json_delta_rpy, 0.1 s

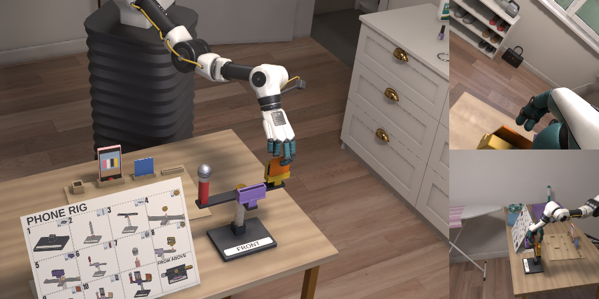R 632 -515 270, 1 1 -100, 66 -75 0, 30, tips 15 24 124, 24 69 125, 6 70 126, -10 40 66, -21 39 60. Base. Camera 932 -2029 1373, -24 78 -58, 94 33 5

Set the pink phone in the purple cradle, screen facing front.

{"arm": {"position": {"x": -7.9, "y": 4.8, "z": 13.7}, "rotation": {"roll": 0.0, "pitch": 0.0, "yaw": 1.0}, "grip": 0.32}}
